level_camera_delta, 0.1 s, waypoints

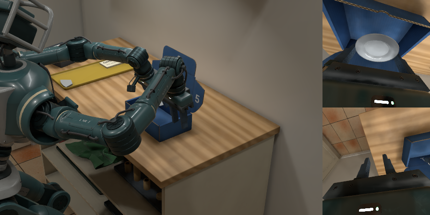R 59 794 1297, 13 99 10, -60 0 80, 37. L -16 856 1572, 33 91 24, -59 -1 81, 107. Base. Camera 964, 0 50 87, 100 0 0

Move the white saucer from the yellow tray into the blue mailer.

R501500500501500499500 L504504498500500499490 B500500500
